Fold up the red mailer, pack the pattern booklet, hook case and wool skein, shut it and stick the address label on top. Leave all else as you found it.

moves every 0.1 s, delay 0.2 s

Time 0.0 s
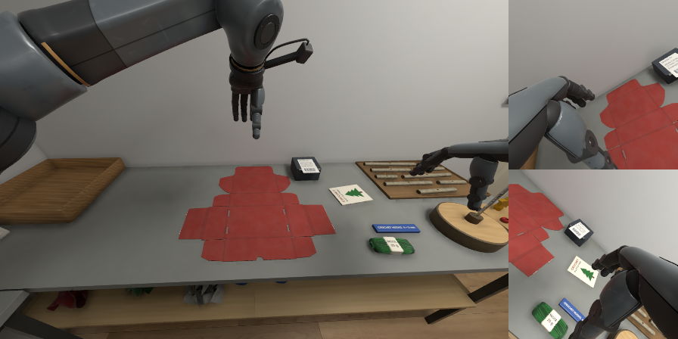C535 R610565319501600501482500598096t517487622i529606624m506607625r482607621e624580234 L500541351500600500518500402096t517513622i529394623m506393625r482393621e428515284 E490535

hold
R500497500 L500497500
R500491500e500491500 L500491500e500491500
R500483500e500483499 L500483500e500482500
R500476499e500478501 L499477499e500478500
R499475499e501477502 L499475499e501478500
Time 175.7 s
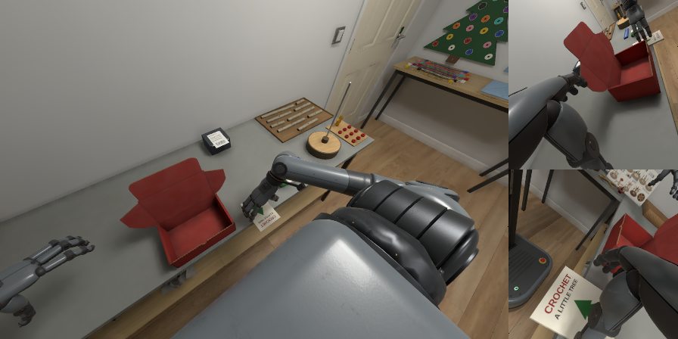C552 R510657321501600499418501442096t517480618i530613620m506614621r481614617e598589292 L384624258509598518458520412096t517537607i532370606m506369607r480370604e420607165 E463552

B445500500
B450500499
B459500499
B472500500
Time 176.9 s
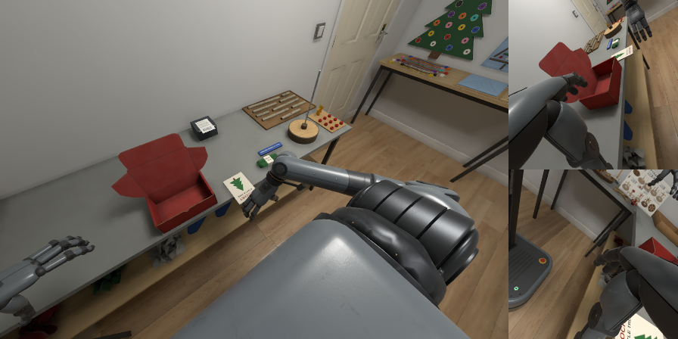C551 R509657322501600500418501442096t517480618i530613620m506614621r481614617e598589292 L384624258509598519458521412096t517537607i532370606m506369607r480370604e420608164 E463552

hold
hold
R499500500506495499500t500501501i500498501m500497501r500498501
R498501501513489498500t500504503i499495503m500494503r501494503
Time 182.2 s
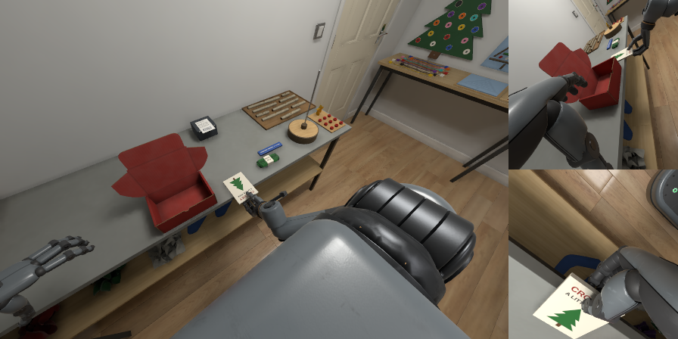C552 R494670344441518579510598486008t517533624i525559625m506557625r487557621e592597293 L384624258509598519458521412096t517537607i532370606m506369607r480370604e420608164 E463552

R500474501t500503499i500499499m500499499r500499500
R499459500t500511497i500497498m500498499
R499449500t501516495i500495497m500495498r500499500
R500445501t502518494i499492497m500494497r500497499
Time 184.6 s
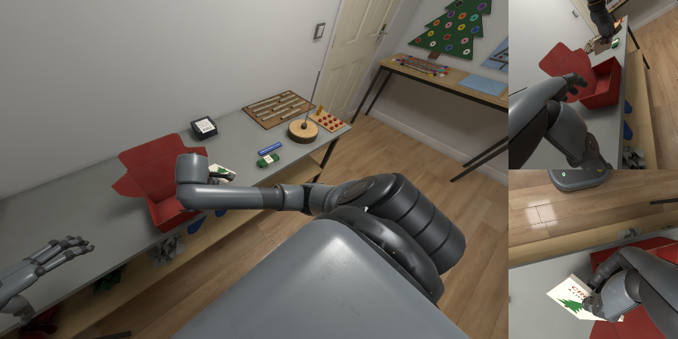C552 R463626337517553583466582455003t517535623i524555625m506554624r487553621e541612306 L384624258509598519458521412096t517537607i532370606m506369607r480370604e420607164 E463552

R457488484488525505500e456467522
R457489484488524505500e457476507
R463496490491519504500e467480504
R470506499494513504500e480479508
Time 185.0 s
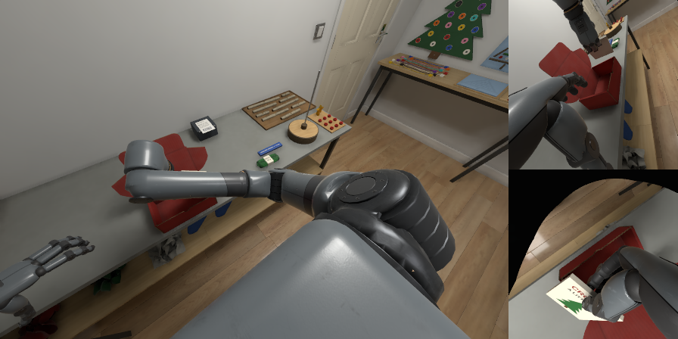C552 R444622328540567563445572458003t517535623i524555625m506554624r487553621e518602314 L384624258509598519458521412096t517537607i532370606m506369607r480370604e420608164 E463552

R478520512496507503500e490483509
R485531521e495491504
R491536519500500501500e498500499
R495534512e500504497
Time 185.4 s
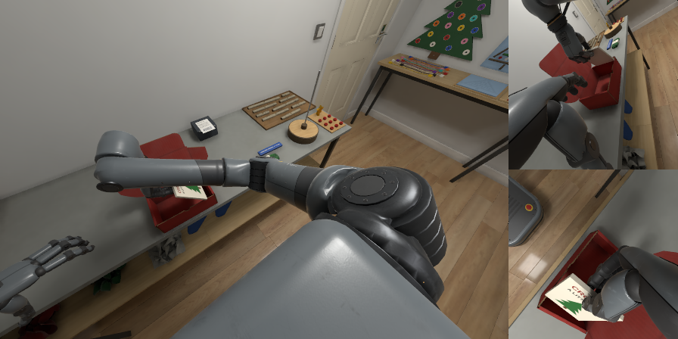C551 R431624326549574545434566464003t517535623i524555625m506554624r487553621e507593317 L384624258509598519458521412096t517537607i532370606m506369607r480370604e420608165 E463552

R498528507
R500521504t502514496i499490496m500492497r500494498
R500511502
hold
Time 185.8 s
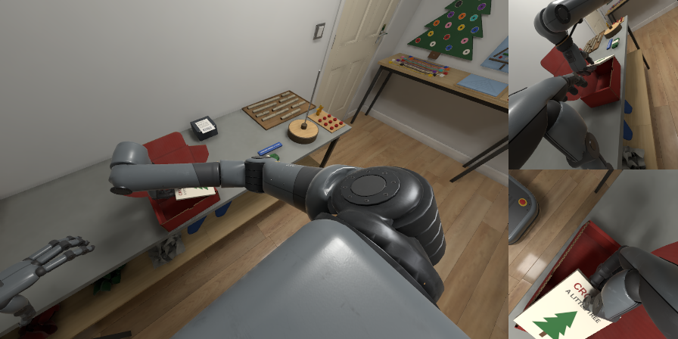C551 R427638331550574545434566464004t517536623i524556625m506556625r487557622e505593315 L384624258509598519458521412096t517537607i532370606m506369607r480370604e420608164 E463552

Rm500491495r501491496
R501501501
R501502501t503514496i499492497m500492496r501492497
R498505500t503512497i499493497m500493496r501493497
R496508498t503510497
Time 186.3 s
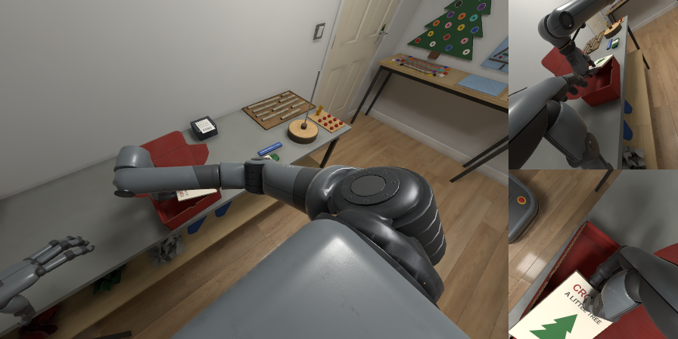C551 R427640332550574545434566464005t516535623i524556625m506556626r487557623e505593315 L384624258509598519458521412096t517537607i532370606m506369607r480370604e420608164 E463552

R493511496t503509498i499494498e496497500
R490514495m500493496e494494502
R488515495m500494496e492496498
R487515495t504510498
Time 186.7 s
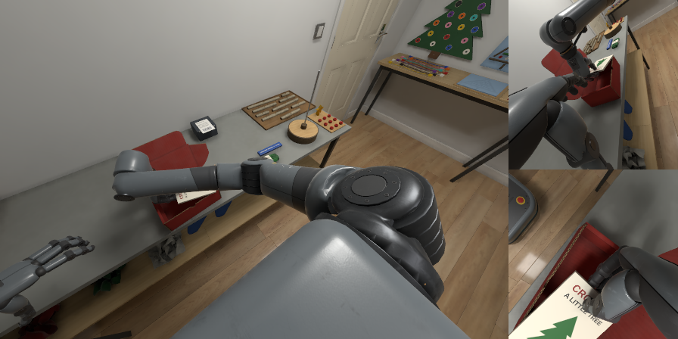C551 R424644330550574546435566464007t516533624i524557625m506556626r486558623e503593314 L383624258509598519458521412096t517537607i532370606m506369607r480370604e420608164 E463552

R489516495
R490516496t504509498i500495498m500495497r500494497
R491516497t501505499i500499500m500498499r500498499
R493515498t500503499i500502501m500499500r500501501
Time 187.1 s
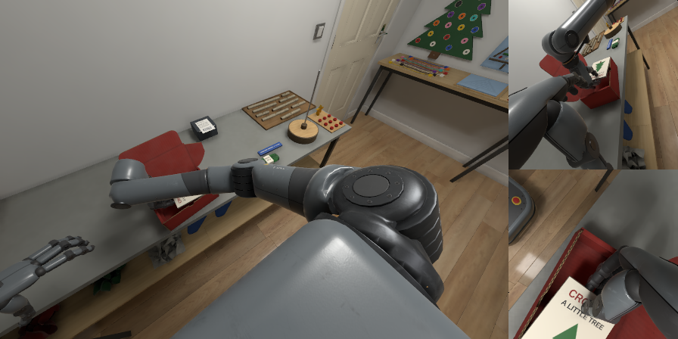C551 R420651328550574546435567464012t516528625i524557625m506557626r486558623e498591311 L384624258509598519458521412096t517537607i532370606m506369607r480370604e420608164 E463552

R496509499t499501499i500502500m500501500r500505502
R498504499t499496500i500504500m500505501r500505501
Rt500496500i500505500m500505500r500505500
Rt500495500i501507500m500509500r499507499
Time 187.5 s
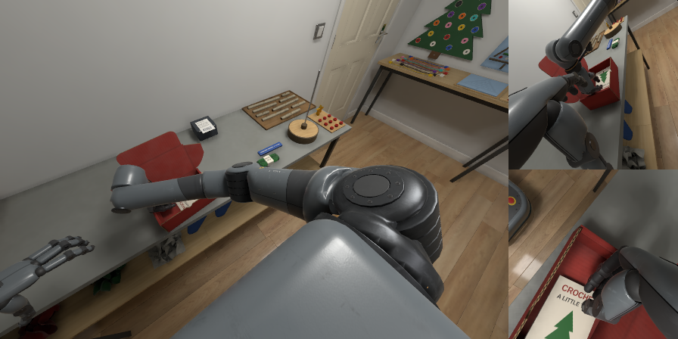C552 R417656327549575545434565463011t516531624i525558625m506557626r486559623e495591308 L384624258509598519458521412096t517537607i532370606m506369607r480370604e420608164 E463552

Rt501491500i501510500m500513499r499510498
R500500500t501489499i501512499m500520498r499512499
R500499500t501493499m500515497r499509499
R500496499t500497500m500511498
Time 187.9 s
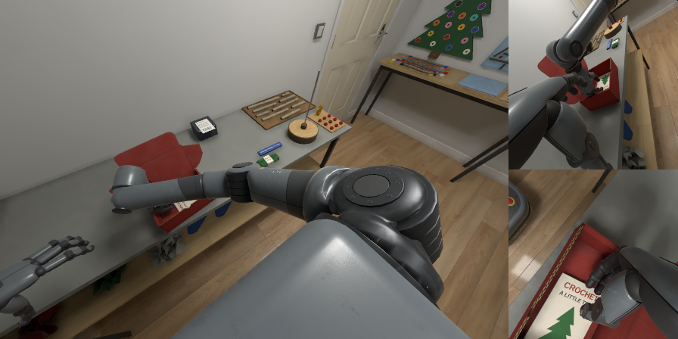C552 R417656327548575545433565463029t516523624i525568625m506568625r486568622e495591308 L384624258509598519458521412096t517537607i532370606m506369607r480370604e420608164 E463552

R500487498
R500478498t500501500m500502500
R502470498m500497501
R504465498m500494502
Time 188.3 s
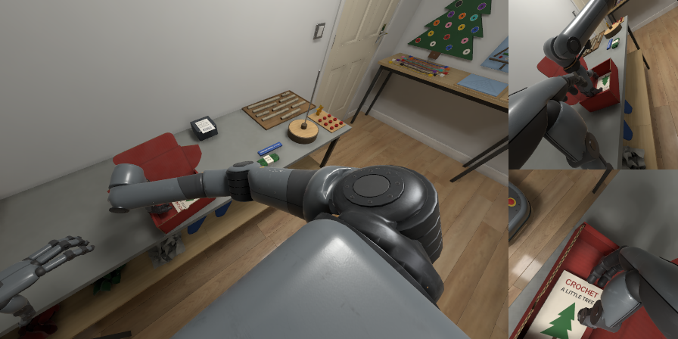C552 R417652326548575545434565463044t516518624i526575624m506582623r485575621e496591308 L384624258509598519458521412096t517537607i532370606m506369607r480370604e420608164 E463552

R505468499m500494501e505490514
R504477499e503486514
R502487500m500498500e501491508
Re500497502
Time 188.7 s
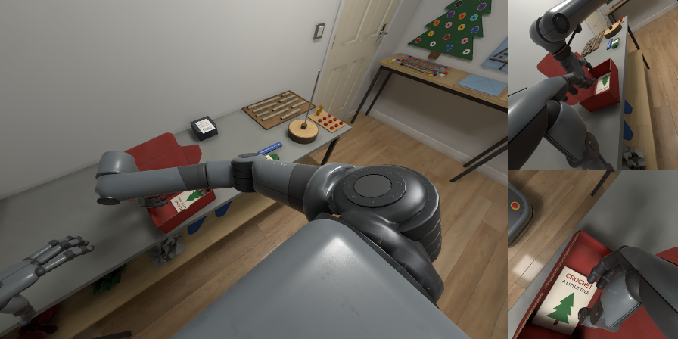C551 R418638326548575546433565463040t517519623i526575624m506576624r485575621e498588313 L384624258509598519458521412096t517537607i532370606m506369607r480370604e420608164 E463552

hold
hold
R508500491t500496500i500503500m500503500r500503500e508499508
R519500482499501501500e519502514
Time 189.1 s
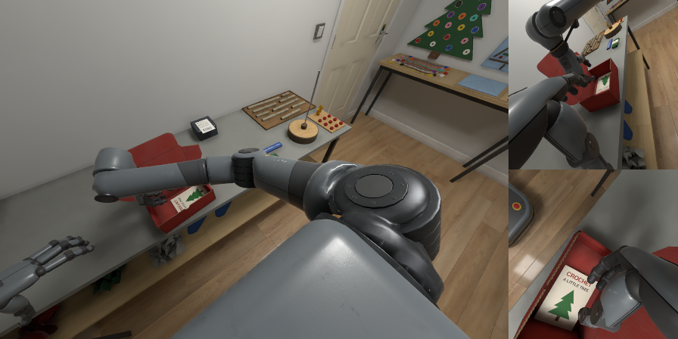C552 R419637325548575545434565463039t517519623i526575624m506575624r485575621e498586315 L384624258509598519458521412096t517537607i532370606m506369607r480370604e420608164 E463552

R533498483497502503500t500493500i501507500m500507500r499507500
R544495491495504507500
R551493506493506512500
R554491520491508516500
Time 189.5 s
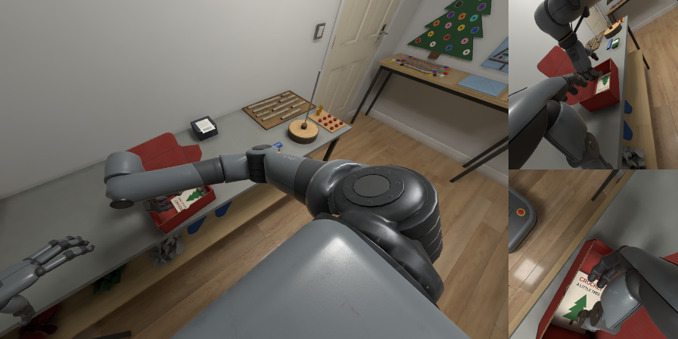C551 R429636319546578543430561463050t517514623i527580625m506580624r484580621e507588320 L384624258509598519458521412096t517537607i532370606m506369607r480370604e420608164 E463552

R553490525490508517500
R551490525490508516500
R552490526490508516500
R553489527489509517500e576496479
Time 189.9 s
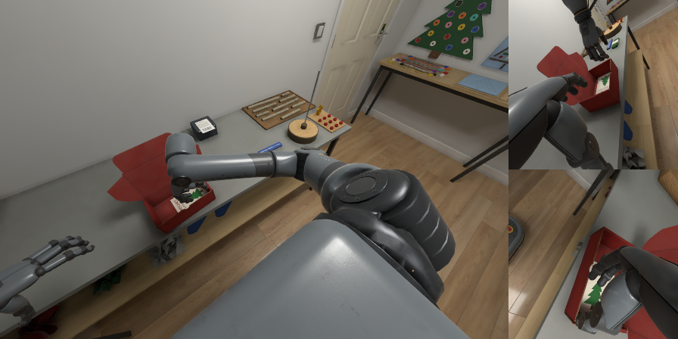C552 R451632327529592528414537465054t517512623i527582624m506582624r484582621e540594325 L383624258509598519458521412096t517537607i532370606m506369607r480370604e420608164 E463552

R555489528489509518500e573493471
R556490528490509518500e565490465
R555491528490509517500e555491462
R552491527490508517500e542495462
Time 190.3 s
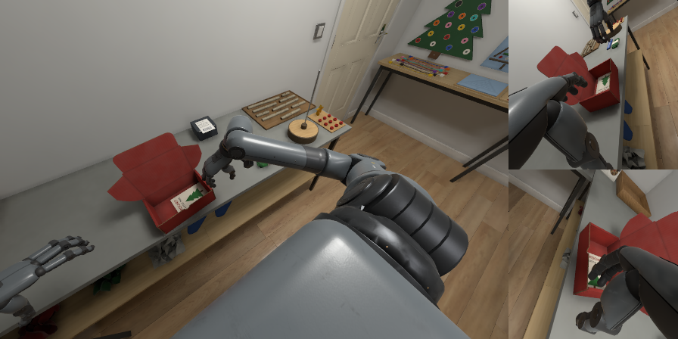C552 R474627338505599510404507473054t517512623i527582624m506582624r484582621e573593316 L384624258509598519458521412096t517537607i532370606m506369607r480370604e420608164 E463552

R543493522492507514500e527500468
R531496516495505509500
R516499510497503504500
R505500504
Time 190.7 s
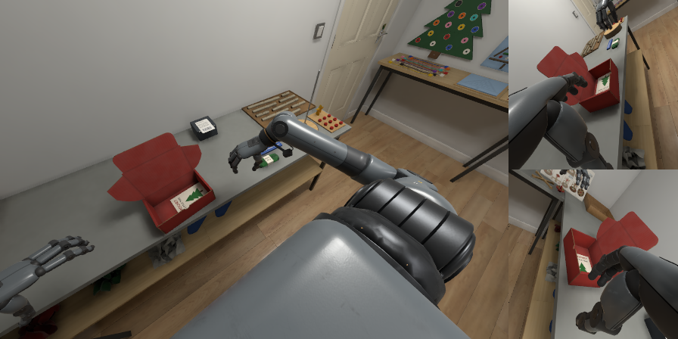C551 R494624348482598498403482484054t517512623i527582624m506582624r484582621e592590300 L383624258509598519458521412096t517537607i532370606m506369607r480370604e420608164 E463552

hold
R500500500500500500500
hold
hold
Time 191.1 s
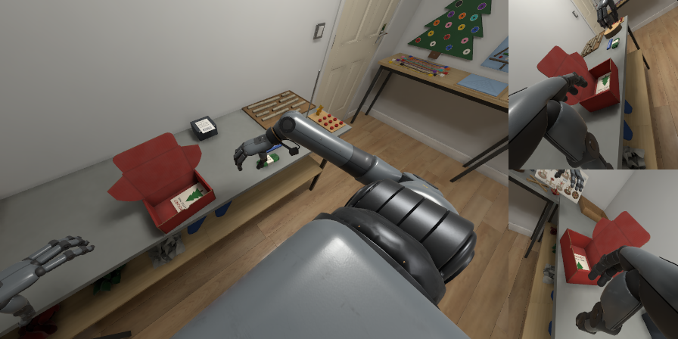C552 R496624349480598497403479486054t517512623i527582624m506582624r484582621e594591297 L384624258509598519458521412096t517537607i532370606m506369607r480370604e420608164 E463552

B501500501
B508500511
R499500500 B518500527
L498501501 B525501539
R495502503 B524501537
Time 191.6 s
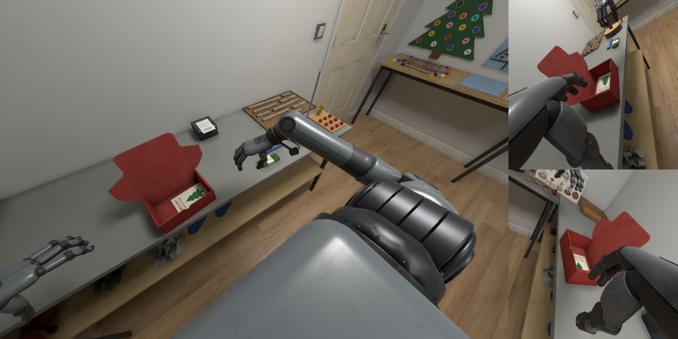C551 R496623350479598497403479486054t517512623i527582624m506582624r484582621e593591298 L383623259509598519458521412096t517537607i532370606m506369607r480370604e419608165 E463552

B515500521
R502499498 L501499499
R507497495
hold
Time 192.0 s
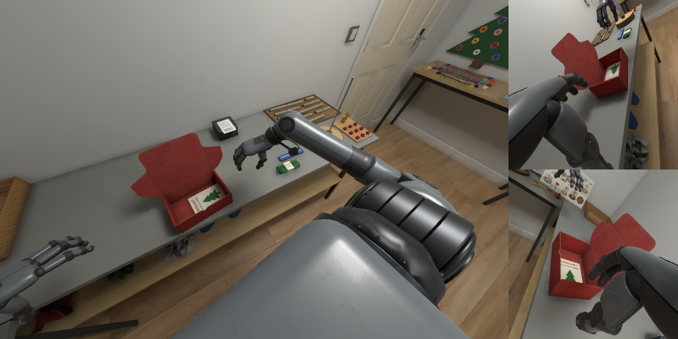C552 R497624349480598496403480486054t517512623i527582624m506582624r484583621e596591296 L384624257510598518458521412096t517537607i532370606m506369607r480370604e422607162 E463552

hold
hold
L498502501
hold
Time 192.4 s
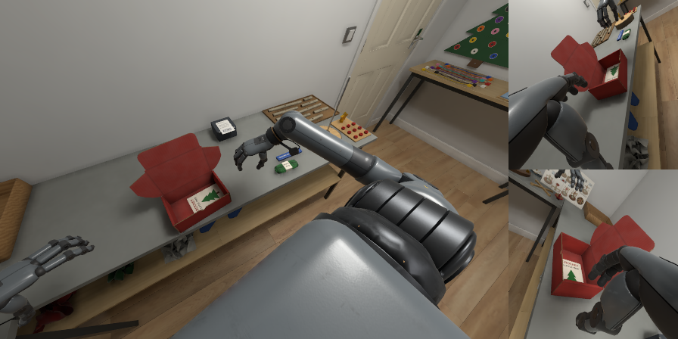C551 R496623349479598497403479486054t517512623i527582624m506582624r484582621e593591298 L383623259509598519458521412096t517537607i532370606m506369607r480370604e419608165 E463552

hold
hold
R508502510499506499500
R517504520499512498500
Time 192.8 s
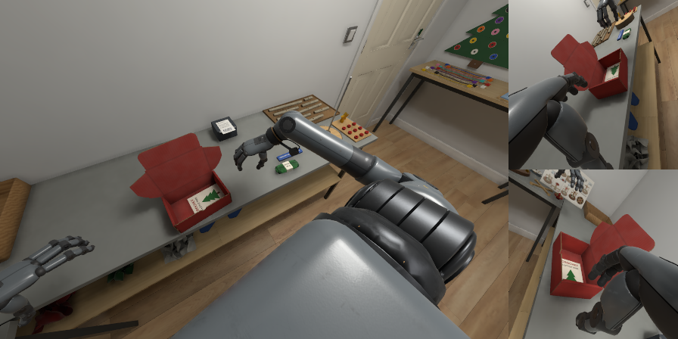C551 R496624349479598497403479486054t517512623i527582624m506582624r484582621e594591298 L383624258509598519458521412096t517537607i532370606m506369607r480370604e420608164 E463552

R528506530499518497500
R537508538499523496500
R538507539499524496500
R537507539498524496500
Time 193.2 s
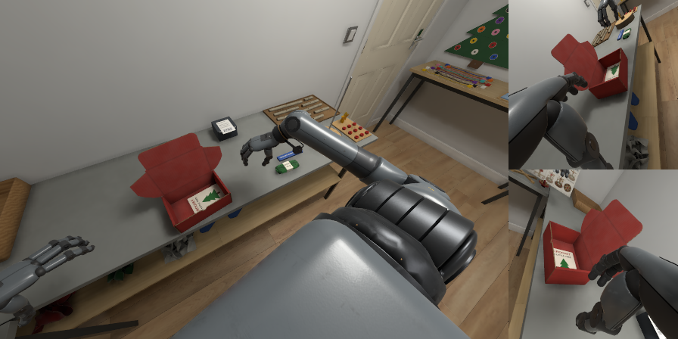C552 R504625357482598499402482503054t517512623i527582624m506582624r484582621e597590295 L384624258509598519458521412096t517537607i532370606m506369607r480370604e420608164 E463552

R537508540498525496500
R538508541499526496500
R540509542499526495500
R540508543498526495500
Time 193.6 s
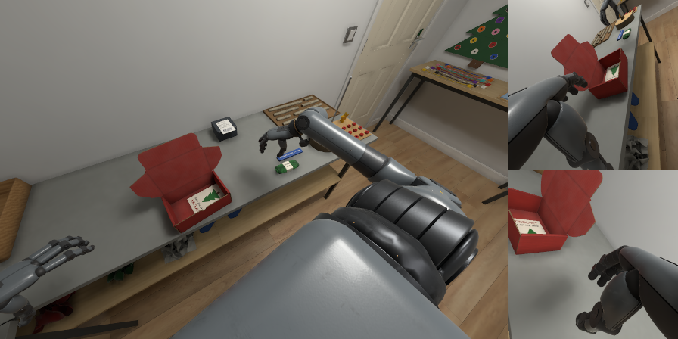C552 R521629375487599501409488540054t517512623i527582624m506582624r484583621e598589293 L384624258509598519458521412096t517537607i532370606m506369607r480370604e420608164 E463552

R539508543498526495500
R538508542499526495500
R537510541500525496500
R533513536500522496500
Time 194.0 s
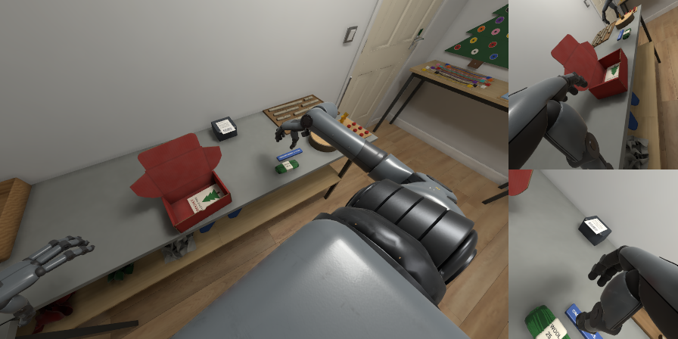C552 R539633393494600501431496572054t517512623i527582624m506582624r484583621e597588296 L384624258509598519458521412096t517537607i532370606m506369607r480370604e420608164 E463552

R522522524499515497500
R510532511500507498500
R503540503
R500541500
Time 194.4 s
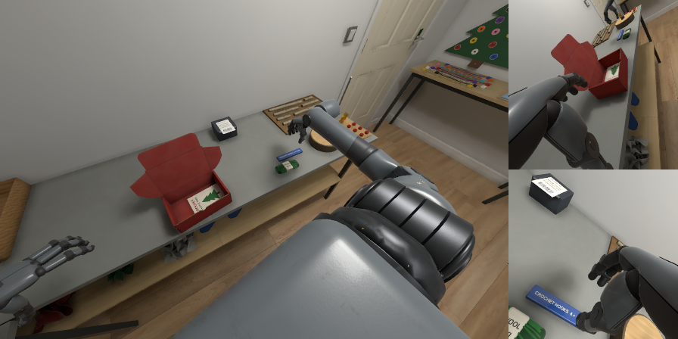C552 R553639408499600499457500591054t517512623i527582624m506582624r484583621e592590302 L384624258509598519458521412096t517537607i532370606m506369607r480370604e420608164 E463552

R500535500
R500525500
R500513500
R500503500
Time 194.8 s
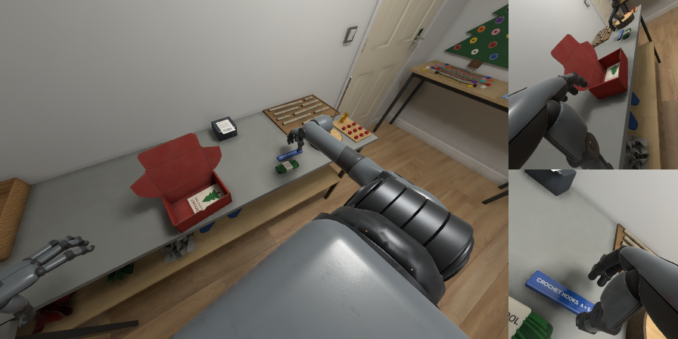C552 R554656409500600500459500591054t517512623i527582624m506582624r484583621e587595302 L384624258509598519458521412096t517537607i532370606m506369607r480370604e420608164 E463552

hold
hold
R500501500
R500506500500499500500
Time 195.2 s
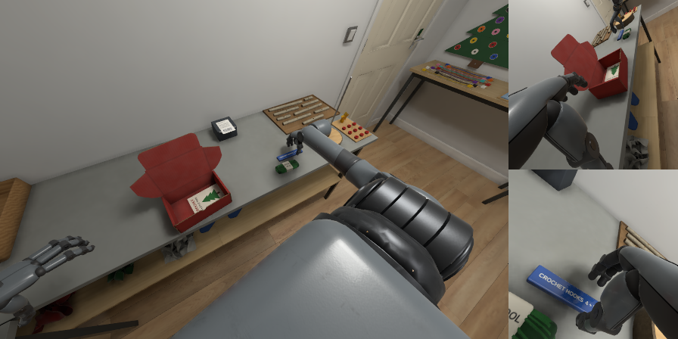C552 R554659409500600500459500591054t517512623i527582624m506582624r484583621e586596302 L384624258509598519458521412096t517537607i532370606m506369607r480370604e420608164 E463552

R500512500
R500517500500498500500
R500518500500497500500
R501512500
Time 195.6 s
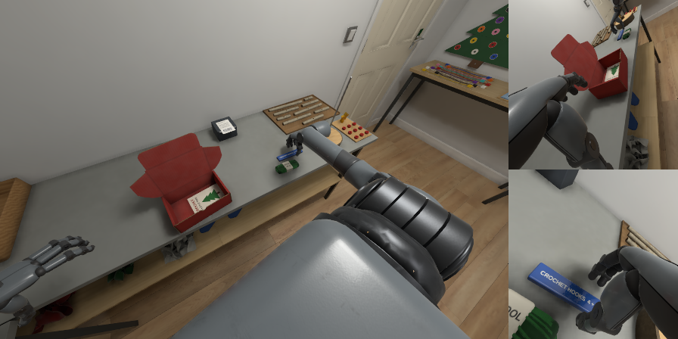C552 R554662409500600500458500591054t517512623i527582624m506582624r484583621e585597302 L384624258509598519458521412096t517537607i532370606m506369607r480370604e420608164 E463552

R500505500t500504500i500497500m500497500r500497500
R500502499t500506500i500495500m500495500r500495500
Ri500495500
R500500500t500504500i500495500m500495500r500495500
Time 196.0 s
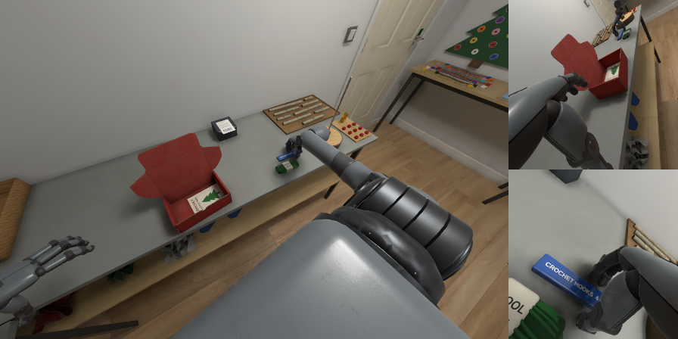C552 R554668409500600500456500590053t517512623i527582624m506582624r484582621e583598303 L384624258509598519458521412096t517537607i532370606m506369607r480370604e420608164 E463552

Rt500503500i500495500m500495500r500495500
Rt500503500i500495500m500495500r500495500
Rt500503500i500496500m500495500r500494500
Rt500503500i500496500m500495500r500495500
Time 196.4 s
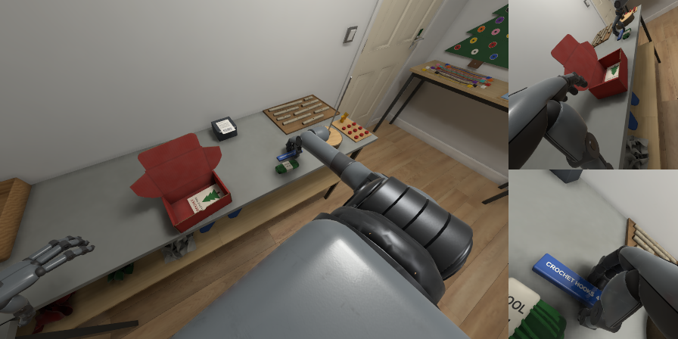C552 R554668409500600500456500590041t517518623i526575625m506575624r485576621e583598303 L384624258509598519458521412096t517537607i532370606m506369607r480370604e420608164 E463552

Rt500504500i500496500m500495500r500494500
Ri500496500m500495500r501494500
Rt500504500i500496500m500495500r501494500
Rt500499500i500496500m500501500r500499500
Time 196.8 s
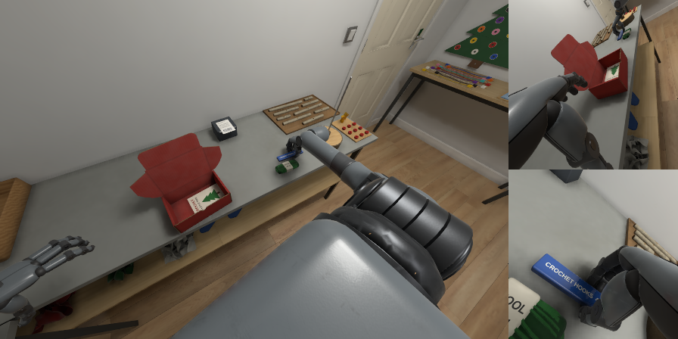C552 R554668409500600500456500590032t517522623i526570624m506569624r485569621e583598303 L384624258509598519458521412096t517537607i532370606m506369607r480370604e420608164 E463552

R500501500t500503500i500499500m500499500r500498499
R500502500t501511498i500496499m500498499r500498499
Rt501519496i499493498m500495498
Rt501520495i499492497m500495498r500498499
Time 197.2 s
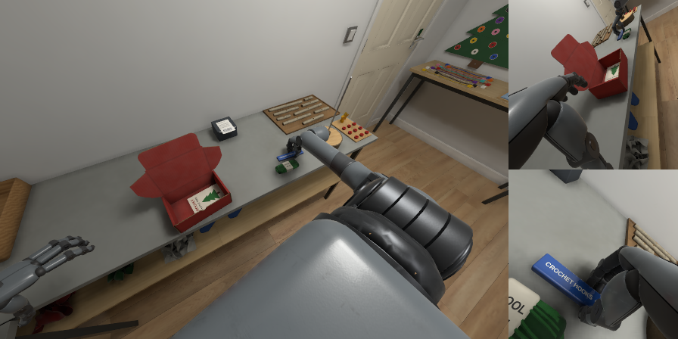C551 R554668409500600500456500590030t517521624i525567625m506567625r486565621e583598303 L384624258509598519458521412096t517537607i532370606m506369607r480370604e420608164 E463552

R500502500t501520495i499490497m500494498r500497499
Rt501519495
Rr500498499
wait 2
R500503500
hold
R500502500
hold
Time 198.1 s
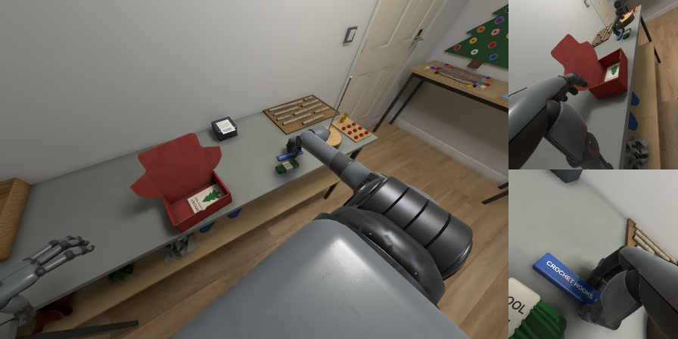C551 R554668409500600500456500590027t517524623i525567624m506567624r486566621e583598304 L384624258509598519458521412096t517537607i532370606m506369607r480370604e420608165 E463552

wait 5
R500497500
R501492500
R501480500
R500467499
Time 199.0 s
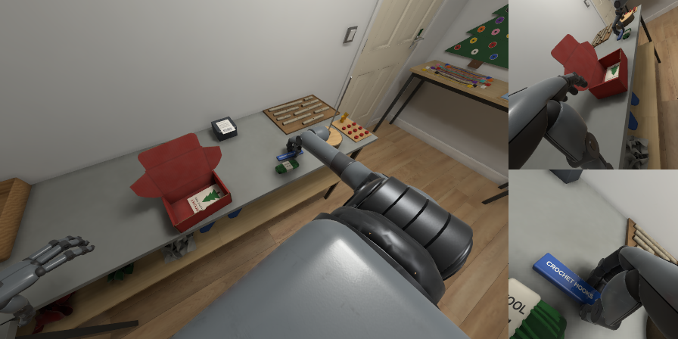C552 R554667409500600500456500590027t517524623i525567624m506567624r486566621e583598303 L384624258509598519458521412096t517537607i532370606m506369607r480370604e420608164 E463552

R500453500
R498446499
R493450495
R485460489500499501500
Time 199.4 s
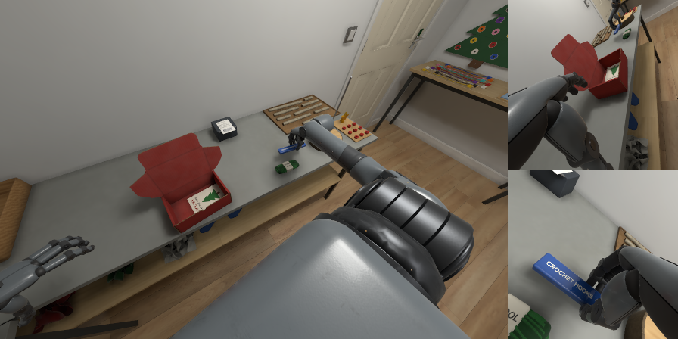C552 R554651409500600500456500590027t517524623i525567624m506567624r486566621e588594302 L384624258509598519458521412096t517537607i532370606m506369607r480370604e420608164 E463552

R471477478501498501500
R460492468502498501500
R455500464502498502500
R453501464501497502500
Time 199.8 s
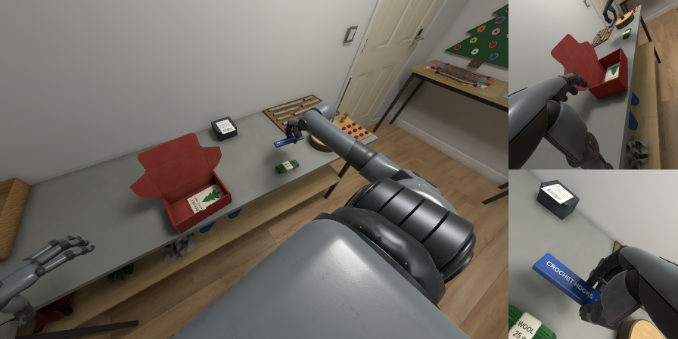C552 R544636402500600502454498589027t517524623i525567624m506567624r486566621e593590299 L384624258509598519458521412096t517537607i532370606m506369607r480370604e420608164 E463552

R455500465501497502500
R457501466502498502500
R456501465502498502500
R454500464502497502500
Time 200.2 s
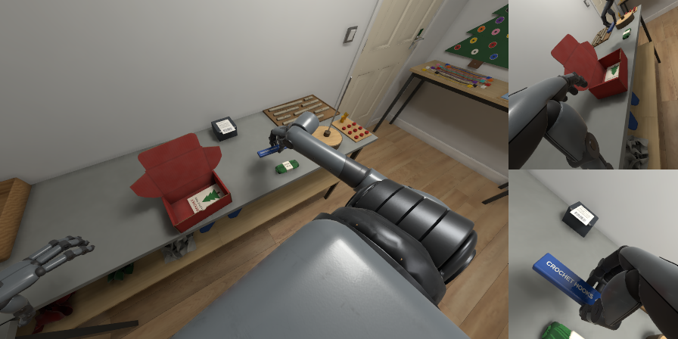C552 R525636386497600505452494587027t517524623i525567624m506567624r486566621e593596292 L384624258509598519458521412096t517537607i532370606m506369607r480370604e420608164 E463552

R453500463502497501500
R455501464502497501500
R456500465502498502500
R458500466502498502500r500499500
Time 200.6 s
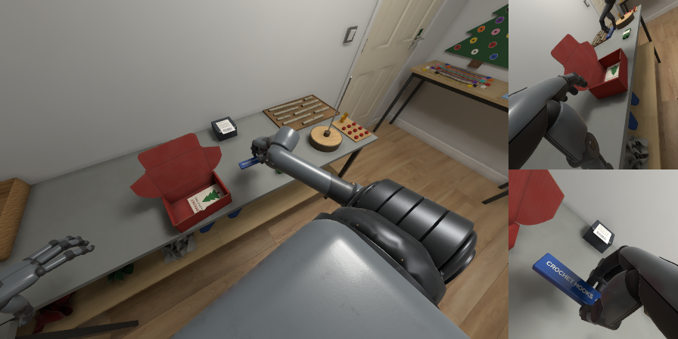C552 R504636370495599509449490585027t517524623i525567624m506567624r486566621e588603288 L384624258509598519458521412096t517537607i532370606m506369607r480370604e420608164 E463552

R457500466502497502500
R455501464502497502500e478514499
R454501464502497502500e476514500
R454501463e472514499
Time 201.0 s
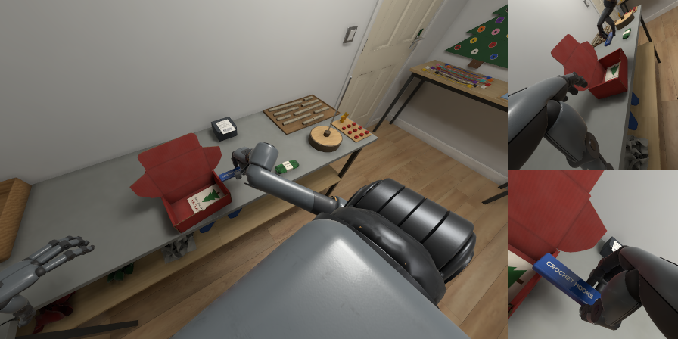C552 R485636355492599512446485583027t517524623i525567624m506567624r486566621e579611285 L384624258509598519458521412096t517537607i532370606m506369607r480370604e420607164 E463552

R455500464502498501500
R455500464502497502500
R455502467502497502500
R458505474502498502500
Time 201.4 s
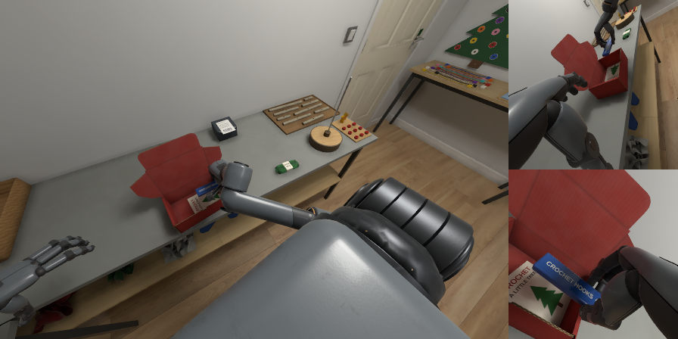C552 R464637339490598515444482581027t517524623i525567624m506567624r486566621e567617285 L384624258509598519458521412096t517537607i532370606m506369607r480370604e420607164 E463552

R467514492
R475523509500499501500
R482531518e488499510
R488536518e492499509
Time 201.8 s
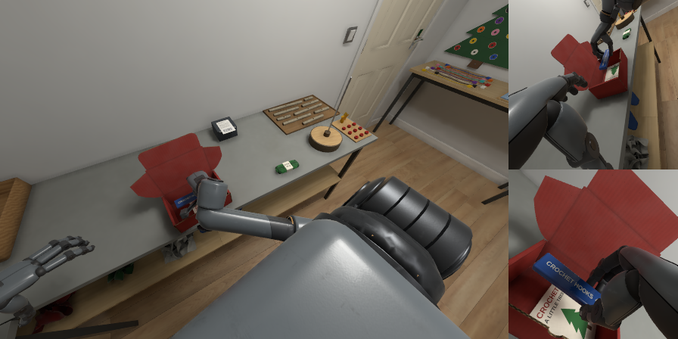C551 R447641332488598517442479579027t517524623i525567624m506567624r486566621e554621284 L384624258509598519458521412096t517537607i532370606m506369607r480370604e420608165 E463552

R494537511
R499536504
R501529502500500500500
R501520501t501514497i499492499m500495499
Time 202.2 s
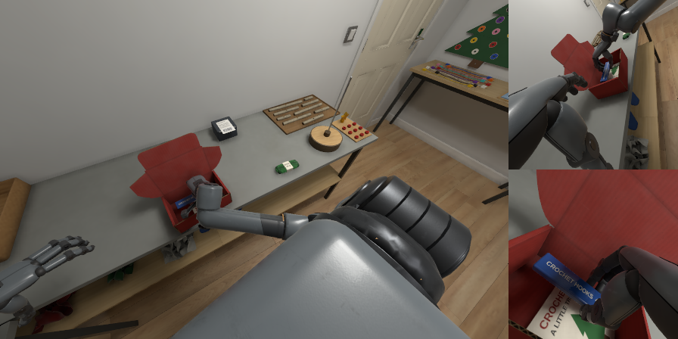C552 R442656338487598517442479579027t517524623i525567624m506567624r486566621e549621286 L384624258509598519458521412096t517537607i532370606m506369607r480370604e420608164 E463552

R501512501t500505499i500497499m500498499r500499500
R500506500t500499500i500501500m500501500r500501500
R501505500t500499500m500501500r500502500
Rt500498500i500502500m500502500r500502500
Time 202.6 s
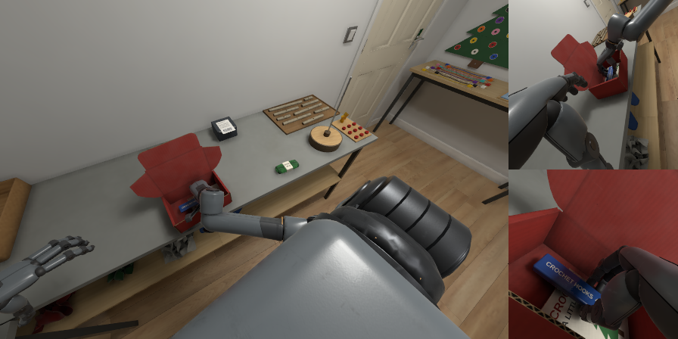C551 R442664338487598517442479579028t516523623i525568625m506567625r486566621e549622285 L384623258509598519458521412096t517537607i532370606m506369607r480370604e420608164 E463552

R501503501t500497501i500502500m500502500r500502500
R501500501t501493501i501505500m500507500r499507500
R501491500t501491501i501506500m500507500r499508500
R502479499t501491500
